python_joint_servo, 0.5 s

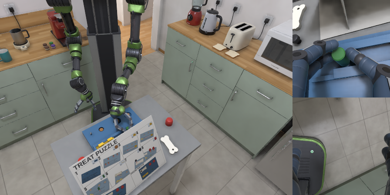R joints 1 -30 95 30 -62 55, 278 -205 720, 32 -22 -92, 21 -93 29, 126, tips 0 -75 146, 12 74 147, -12 74 147. L joints -24 6 85 -2 -39 104, 645 73 917, 72 39 -57, 27 -92 -29, 13, tips 0 15 145, 12 -13 146, -12 -17 147. Torso joints 727. Base. Camera 1286 17 1826, -68 17 -71, 20 98 4
right.servo_j([0.013, -0.522, 1.659, 0.516, -1.082, 0.969])
right.gripper.move(0.126)
right.move_thumb(0.000, -0.075, 0.146)
right.move_index(0.012, 0.074, 0.147)
right.move_middle(-0.012, 0.074, 0.147)
left.servo_j([-0.415, 0.103, 1.478, -0.034, -0.683, 1.807])
left.gripper.move(0.013)
left.move_thumb(0.000, 0.015, 0.145)
left.move_index(0.012, -0.013, 0.146)
left.move_middle(-0.012, -0.017, 0.147)
torso.move(0.727)
base.move(0.000, 0.000, 0.000)

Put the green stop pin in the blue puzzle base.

left.servo_j([-0.414, 0.106, 1.454, -0.032, -0.661, 1.806])
left.gripper.move(0.000)
left.move_thumb(0.000, 0.010, 0.144)
left.move_index(0.012, -0.011, 0.145)
left.move_middle(-0.012, -0.008, 0.144)
